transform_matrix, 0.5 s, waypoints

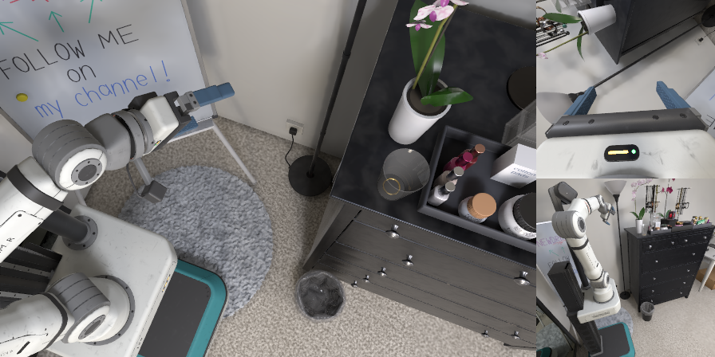R 243 380 1512, 43 75 -50, -51 -26 -82, 110. Camera 446 111 2151, -10 29 -95, 94 35 1
matrix: 0.744 -0.509 0.434 0.243 -0.612 -0.257 0.748 0.380 -0.269 -0.822 -0.503 1.512; gripper: 0.110

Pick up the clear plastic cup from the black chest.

matrix: 0.840 -0.129 0.526 0.335 -0.466 -0.670 0.578 0.400 0.278 -0.731 -0.623 1.486
